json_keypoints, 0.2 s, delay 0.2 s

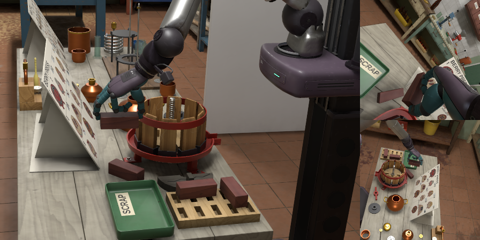R 588 98 183, -3 -24 -97, 100 5 -4, 55, tips 15 1 124, 20 32 78, 2 109 125, -13 114 119, -30 108 100. Base. Camera 832 1543 799, -25 -89 -39, -97 24 6
{"arm": {"points": [591.2, 126.7, 299.2, 550.7, 95.9, 184.3, 625.4, 99.3, 181.4], "thumb": [15.5, 0.5, 123.9], "index": [19.6, 32.1, 78.3], "middle": [2.0, 108.7, 125.4], "ring": [-13.1, 114.0, 119.2], "little": [-30.0, 108.0, 100.0]}, "base": [0.0, 0.0, 0.000]}

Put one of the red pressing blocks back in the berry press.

{"arm": {"points": [487.0, 92.1, 345.4, 453.6, 60.7, 230.5, 513.7, 65.0, 227.6], "thumb": [13.4, 23.8, 122.8], "index": [19.6, 31.8, 79.0], "middle": [3.3, 86.0, 126.7], "ring": [-13.2, 114.2, 118.9], "little": [-30.0, 107.9, 100.0]}, "base": [0.1, 0.0, 0.000]}
